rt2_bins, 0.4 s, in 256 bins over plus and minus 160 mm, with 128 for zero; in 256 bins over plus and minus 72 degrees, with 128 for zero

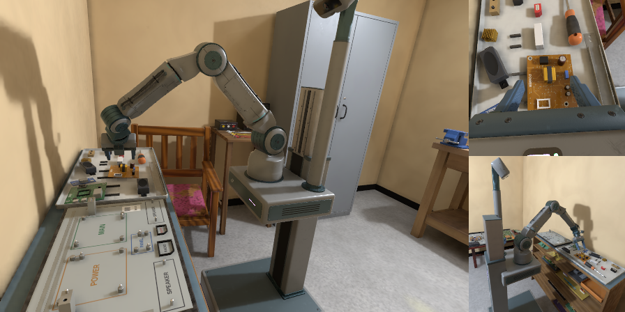R 608 -151 85, -2 -65 -76, -100 3 1, 75. Base. Camera 574 871 417, -38 -88 -30, -93 37 9

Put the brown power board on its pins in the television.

0 127 123 124 128 126 128 109 128 128 128
